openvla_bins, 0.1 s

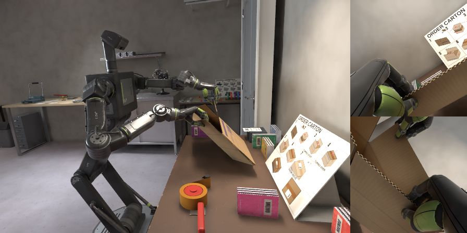R 136 39 1006, 75 66 6, 61 -73 29, 0, tips 17 47 122, 22 59 125, 4 58 124, -13 57 121, -27 57 109. L 223 -79 1153, 43 89 15, -89 39 24, 0, tips 16 -35 122, 21 -46 124, 4 -46 125, -13 -47 122, -28 -49 109. Base. Camera 528, -7 -97 -23

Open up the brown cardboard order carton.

129 121 127 120 118 134 1 128 128 128 128 128 128 128 128 128 128 128 128 128 128 128 133 120 129 129 127 132 0 128 128 128 128 128 128 128 128 128 128 128 128 128 128 128 128 128 128
